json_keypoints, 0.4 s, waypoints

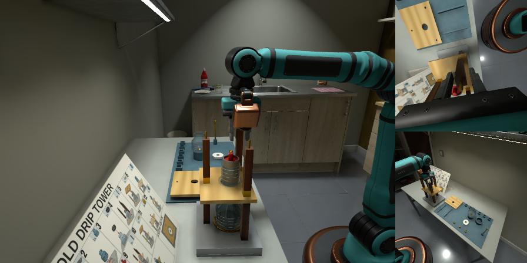R 609 199 295, 0 -1 -100, -98 -21 0, 37. Camera 586 912 562, 20 -92 -33, -98 -21 -2
{"arm": {"points": [609.3, 199.7, 415.0, 637.2, 204.7, 294.9, 581.0, 192.5, 295.1]}}

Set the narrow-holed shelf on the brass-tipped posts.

{"arm": {"points": [616.7, 192.7, 485.5, 644.6, 198.0, 365.4, 588.4, 185.8, 365.6]}}
